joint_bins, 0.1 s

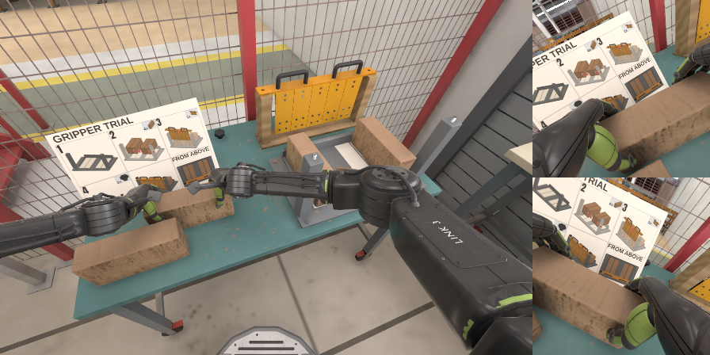R joints 68 2 -98 71 34 -44 78, 523 157 91, -2 26 -96, 94 34 8, 61, tips 16 12 124, 21 88 125, 4 87 125, -13 87 121, -28 90 109. L joints 65 69 -102 111 15 -43 105, 475 309 94, 16 -22 -96, -95 -32 -8, 61, tips 15 -8 125, 21 -84 126, 4 -84 125, -13 -84 122, -27 -85 109. Torso joints 457. Base. Head 0 50. Camera 101 3 681, 64 0 -77, 0 -100 0

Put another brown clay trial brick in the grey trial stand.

129 128 128 129 128 127 128 122 128 128 128 128 128 128 128 128 128 128 128 128 128 128 128 129 129 128 129 129 128 127 123 128 128 128 128 128 128 128 128 128 128 128 128 128 128 128 128 128 128 128 128 128
